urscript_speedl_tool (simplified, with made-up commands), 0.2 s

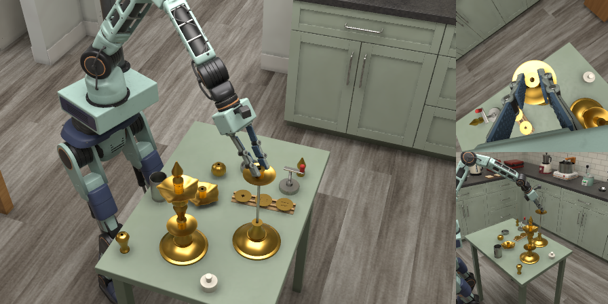R 77 1019 1129, 43 82 -38, -67 1 -74, 26. Base. Camera 2132, 0 65 76, 100 1 0

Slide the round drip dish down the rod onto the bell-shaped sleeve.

speedl(in_tool([-0.061, 0.001, 0.088, 0.00, 0.00, 0.00]), a=5)
rq_move(255)
set_base([0.000, 0.000, 0.00])
